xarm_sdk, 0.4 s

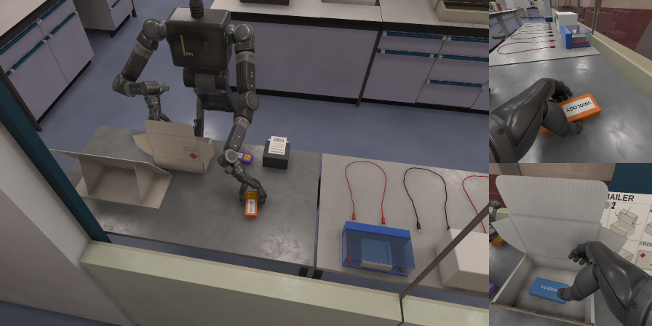R 459 -56 157, 13 55 -82, 99 -16 5, 70, tips 15 4 125, 21 89 125, 4 89 126, -12 89 121, -27 90 109. L 694 368 25, 58 9 -81, 7 -100 -5, 61, tips 15 -10 124, 21 -87 125, 4 -86 125, -12 -88 121, -27 -86 110. Base. Camera 1490 496 1236, -64 -12 -76, -17 99 -2
right.set_servo_cartesian([459.5, -56.1, 156.8, 176.7, -34.6, 82.5])
right.set_gripper_position(623)
right.move_thumb(14.8, 3.6, 124.5)
right.move_index(21.0, 88.8, 125.5)
right.move_middle(4.4, 89.1, 125.5)
right.move_ring(-12.5, 89.2, 121.4)
right.move_little(-27.4, 89.6, 109.0)
left.set_servo_cartesian([693.5, 368.4, 24.6, -176.1, -36.0, 2.0])
left.set_gripper_position(544)
left.move_thumb(15.4, -10.3, 124.2)
left.move_index(20.8, -87.3, 125.2)
left.move_middle(4.2, -86.2, 125.2)
left.move_ring(-12.2, -87.5, 121.5)
left.move_little(-26.5, -86.3, 109.9)
base.move(0.0, 0.0, 0.0)

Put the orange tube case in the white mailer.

right.set_servo_cartesian([461.1, -158.7, 185.7, 178.3, -41.8, 68.6])
right.set_gripper_position(618)
right.move_thumb(14.8, 3.8, 124.5)
right.move_index(21.0, 89.5, 125.5)
right.move_middle(4.5, 89.5, 125.5)
right.move_ring(-12.4, 89.6, 121.4)
right.move_little(-27.5, 91.4, 108.0)
left.set_servo_cartesian([693.3, 368.1, 25.0, -176.2, -36.0, 2.0])
left.set_gripper_position(421)
left.move_thumb(15.4, -17.0, 124.2)
left.move_index(20.8, -78.6, 125.2)
left.move_middle(4.2, -78.1, 125.3)
left.move_ring(-12.2, -79.4, 121.5)
left.move_little(-27.4, -90.2, 108.5)
base.move(0.0, -0.1, 0.0)
